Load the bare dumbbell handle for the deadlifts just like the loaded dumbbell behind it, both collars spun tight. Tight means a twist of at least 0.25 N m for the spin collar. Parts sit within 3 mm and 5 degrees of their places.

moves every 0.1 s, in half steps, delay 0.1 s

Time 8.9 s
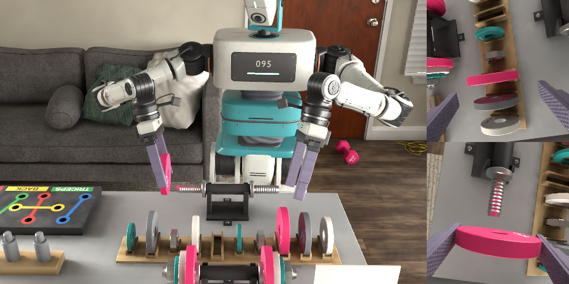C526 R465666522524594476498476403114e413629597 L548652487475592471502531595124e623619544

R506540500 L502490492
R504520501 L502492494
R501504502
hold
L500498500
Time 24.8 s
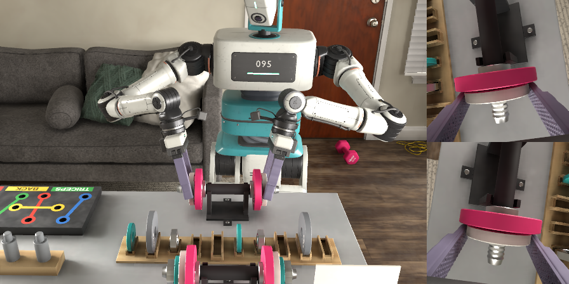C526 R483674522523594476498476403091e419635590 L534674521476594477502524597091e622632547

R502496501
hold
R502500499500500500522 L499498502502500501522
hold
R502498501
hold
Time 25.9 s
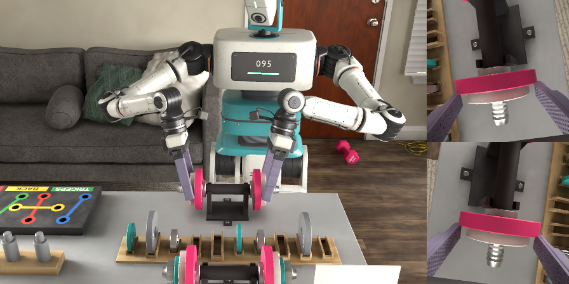C526 R483673522523594476498475403113e419635590 L534674521476594478502523597113e621631547

R499490504 L501490502e498506501
R493474508 L505478506e498500499
R485450514 L511458512e506482495
R477432514500500500497 L517438513500500500497
R458432494 L516422503
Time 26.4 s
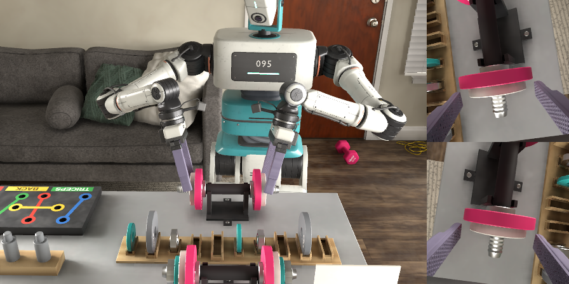C526 R481665524523594476498475403113e418632590 L535667522475594478502524597113e622630547

R441444468500500500492 L509418484
R429468446 L491438452
R424488432498500499496 L476464424498500499500
R422498425 L468482411498500499490
R422500425498500501495 L465488408498500499484
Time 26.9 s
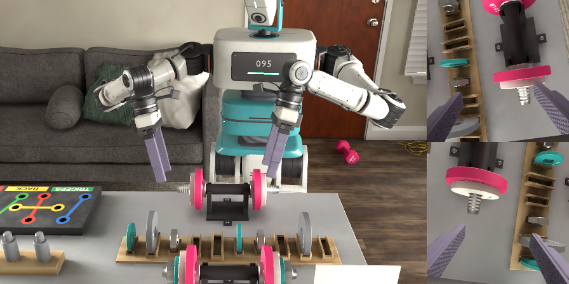C526 R463655511524594475498475403100e417626588 L534651511476594478502523597101e618620543

R422500425498500501500 L465492406
R422498425496500501497 L465498408
R431498432 L469512420
R439500438 L473526438496500501500
R455500455 L482530461
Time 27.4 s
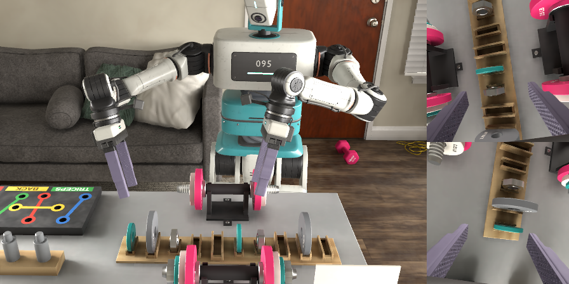C526 R443655492525593474499474404092e422621580 L525651488476595478502523597094e603613540

R472500473 L489524482498500501497
R487500488 L495514494
R497500495498500501500
hold
hold
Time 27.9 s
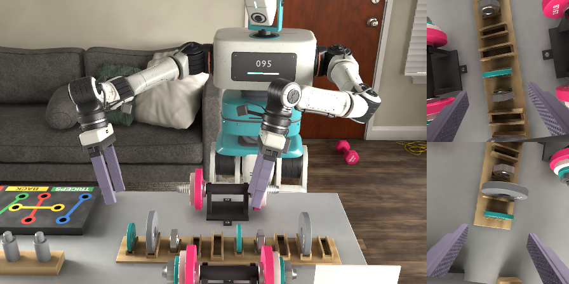C526 R438655487524593473499473404092e425618575 L523655484475594477502524597091e599614540

hold
hold
R501508496 L497508497
R504520493 L493520494
R510540488 L490540491
R513558483500502500500 L487556486
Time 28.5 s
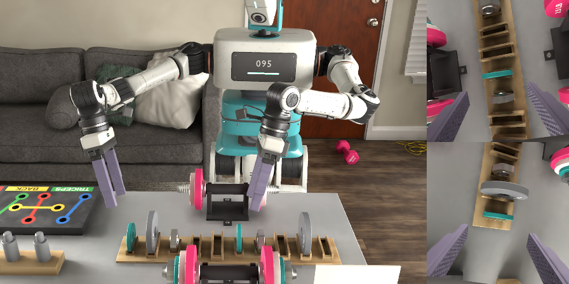C526 R439658486524593473499472404092e425619575 L522658483475594477502524597091e598615540

R517572478 L480570482
R519578477 L479578479
R519572478 L480572482
R513560483 L486558485498500499500
R510540488 L490540491
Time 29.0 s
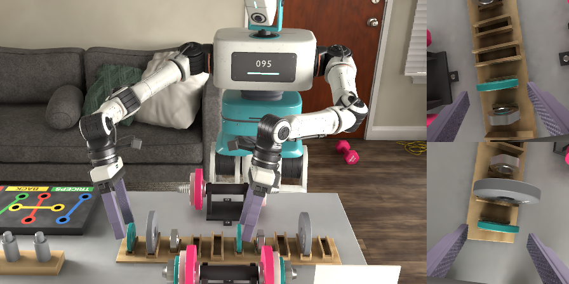C526 R444677480524593473498473404092e430626573 L517677479475594477502524597091e592622542

R506526493 L493524494
R503512497 L497512497
hold
hold
R500500500500500500464 L500498500500500500465
hold
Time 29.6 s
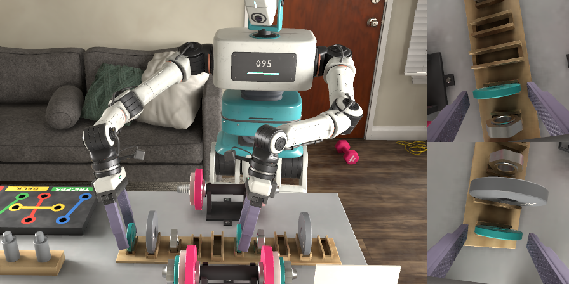C526 R445682479524593473498472404092e432628572 L516682478476594477502525597091e589624543

hold
R500498500
hold
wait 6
R500496500
hold
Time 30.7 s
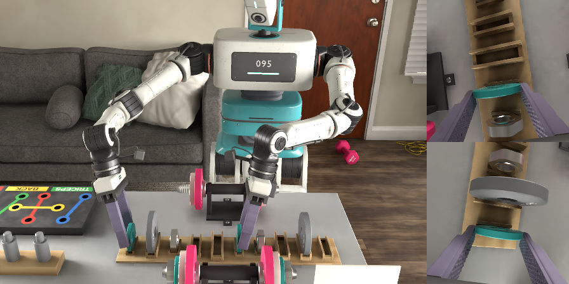C526 R445682479523593473498473404069e432628572 L516682478476594477502524597069e589624543

hold
hold
R500492500 L500488500
R500486500 L499474502
R501474502 L500448506e505488497
R502462509 L502426515e510478495
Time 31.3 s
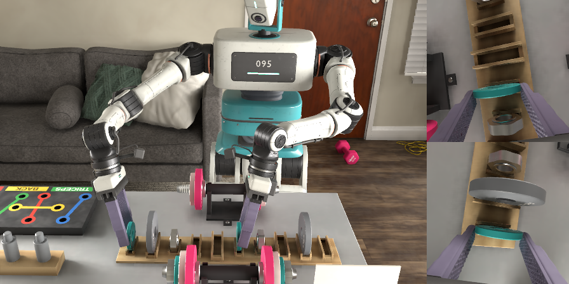C526 R445680479524593473498473404069e432627572 L516680478476594477502524597069e589623542

R504452522 L504408522
R510454536e474502524 L510404530
R520468552502500499500 L529418544
R527484562 L548438558
R531488565 L564466567
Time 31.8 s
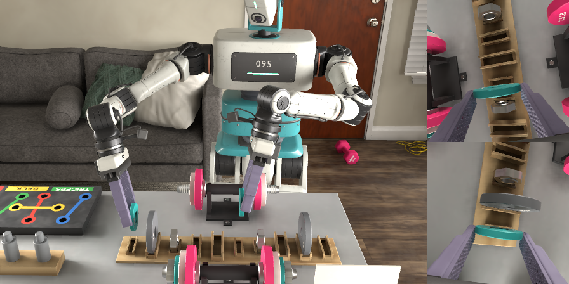C526 R447670486523593473498473404069e426627577 L519657485476594476502525597069e595616540

R530492567502500499500 L570490573
R530492567 L576502575
R532492568502500499500 L577504573
R530492567 L577506573
R531494565 L575512572
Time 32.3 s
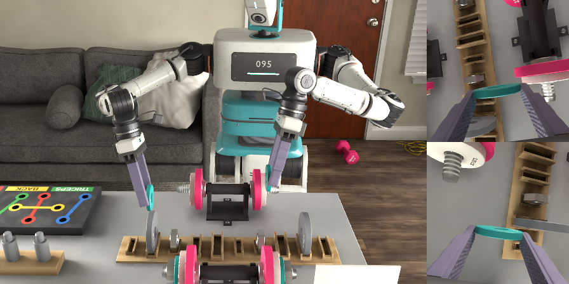C526 R455668505523594474497474404069e417629590 L538653504475594476502526597069e619620543

R532500562502498499500 L566532567
R531506557 L550556556
R525516543502500499500 L527574537
R519522527 L505574518
R513520512502500499500 L494556505502500501500
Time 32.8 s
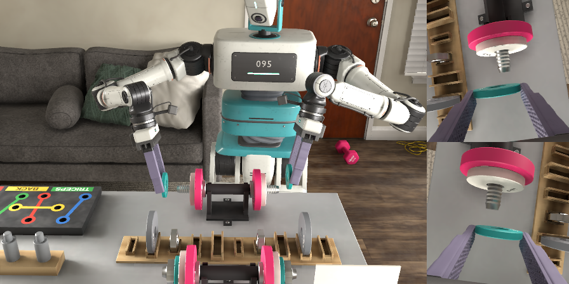C526 R463669520523594475498475403069e412629599 L552664520476594476502525597069e637628552

R507512504 L496534501
R503506503 L498514501
hold
hold
hold
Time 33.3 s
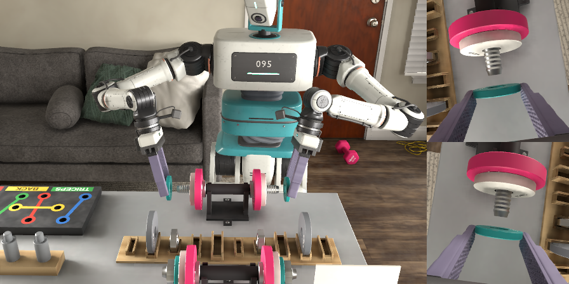C526 R465673522524594476498476403069e412630600 L551673521475594477502524597069e637632554

R511498499 L492498500
R521498500 L481500501
R527500500 L472500502
R532500499 L466498501
R540500499502500501500 L460498501
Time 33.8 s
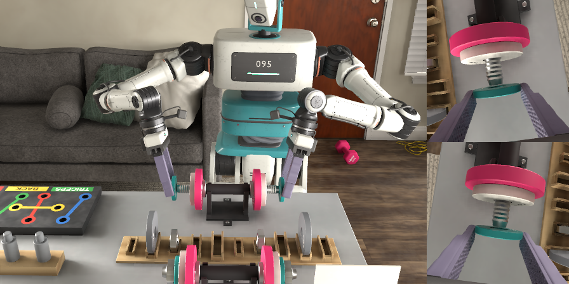C526 R470673522524594476498476403069e413631598 L547673521476594477502524597069e634632552

R546498499 L456498502
R538498499 L462498501
R527498500 L473498500
R515498500 L487498500
L496498501
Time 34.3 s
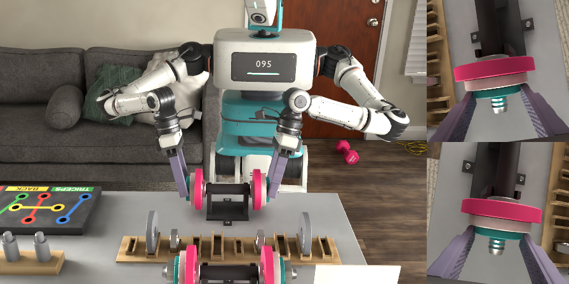C526 R479673522523594477498477403069e417633592 L537673521476594477502524597069e625632548

hold
hold
R502498501498500499522 L499500502502500501522
hold
L499498502500500500500
hold
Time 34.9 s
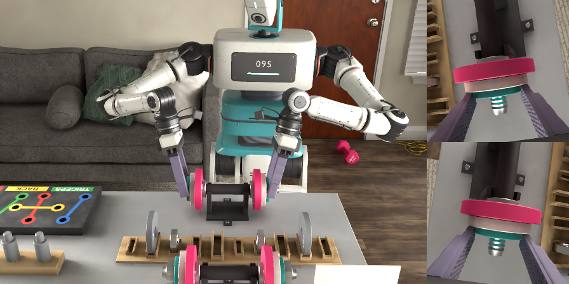C526 R479673522524594476498476403069e417634592 L537673521476594478502523597069e624632548

hold
R500502500
R499496502 L502496501
R496486505 L505484504
R491464508 L510462507
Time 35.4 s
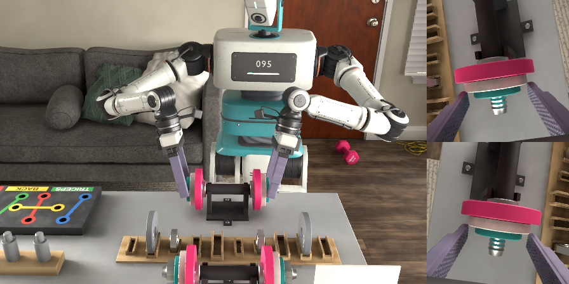C526 R479672522524594476498476403091e417633592 L537672521476594478502524597091e624632548

R483442514 L517438513e502480494
R477432500502500501497 L518424501500500500497e498472491
R474436467 L514424475502500499500e494456486
R474456434504500501500 L503446440504500499500e486450483
R476482412504500501500 L488480413504500501495e477466485
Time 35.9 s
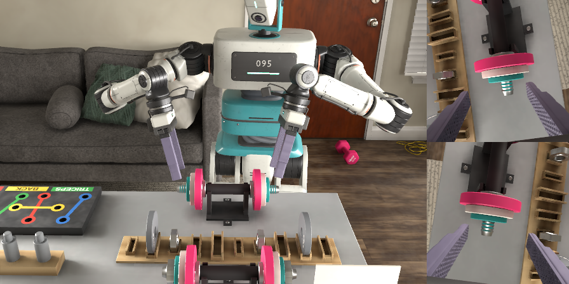C526 R474657519524594477498477403091e417628589 L541655519476595478502523597088e624625546

R479498402502500501500 L482504399504500501491
R480504398502500501491 L479512394504500499500
R481504403502500501488 L480512398502500499496
R482504411 L482512407502500501500
R486502429499502502500 L487510425
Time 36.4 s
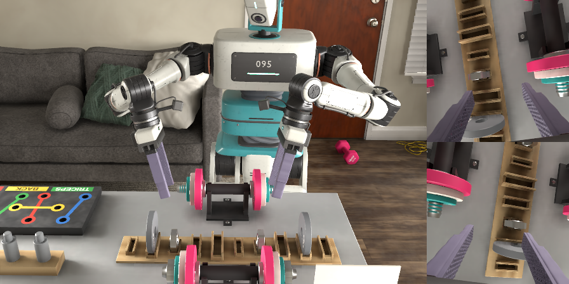C526 R469656493525595482499482402076e429623572 L537656492476596484502517598075e613617542

R489502451 L492506450
R493502473 L496504472
hold
hold
hold
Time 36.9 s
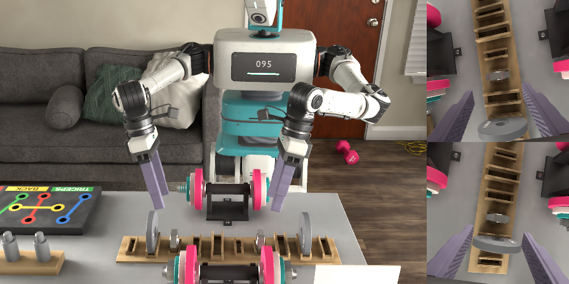C526 R467656484524595482498481402076e437618565 L535657482476596484502517598075e606615540

hold
hold
hold
R500502500
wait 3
R503510497 L497510497
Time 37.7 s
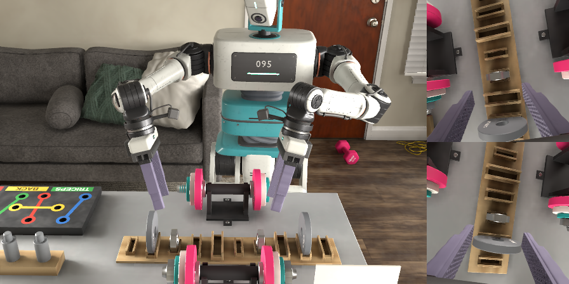C526 R467656484524595481498481402076e436619566 L535657482476596483502518598075e606615540

R506522495 L493522496
R509540492 L488540492502500501500
R514556489 L484556489
R519574485 L481572488
R520582483 L479580486
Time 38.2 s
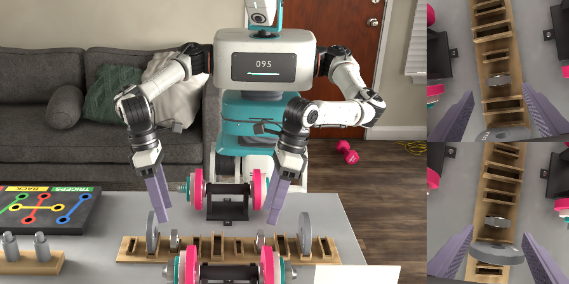C526 R469667482524595481498481402076e438622565 L532667480475596484502517599075e603618541

R519574485 L481574486
R514560487 L484560491
R511540491498498499500 L490540493
R506526495 L495526496
R502512499500500500500 L497512497
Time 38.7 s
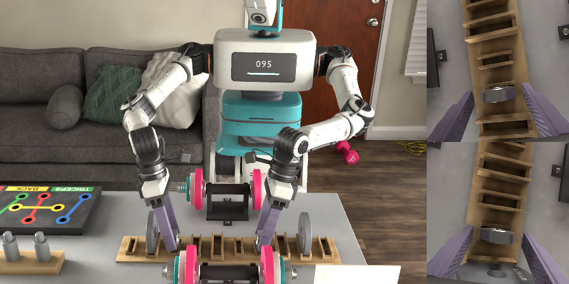C526 R473683479524595481499481402076e442628564 L528683478476596484502517599075e597624542

hold
hold
R500498500500500500463 L500498500500500500464
hold
hold
hold
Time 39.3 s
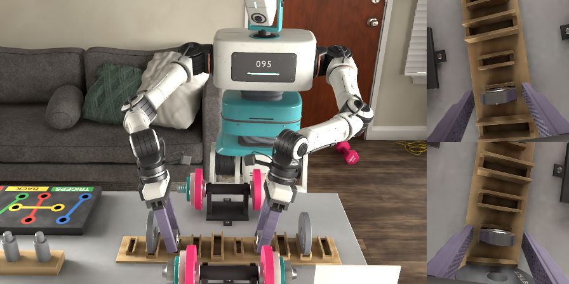C526 R474684479524595481498481402076e443629564 L528684477475596484502517599065e596625542

hold
hold
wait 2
R501492496 L501490496
R501480498e502500499 L501476498
R501460504 L502454507
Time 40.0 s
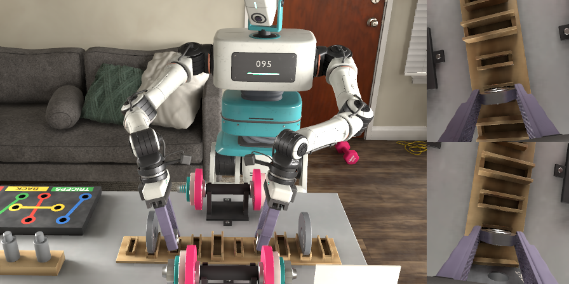C526 R474684479524595482498482402053e443629564 L528684478476596485502516599053e596625542

R499450518498500499500 L507442525502500501500
R492450541494500500500 L525444549508498500500
R486460563492500500500 L540456570515500500500e556502502
R483476578492500500500 L549468581517500499500e558512507
R483484585490500499500 L552474584519500499500
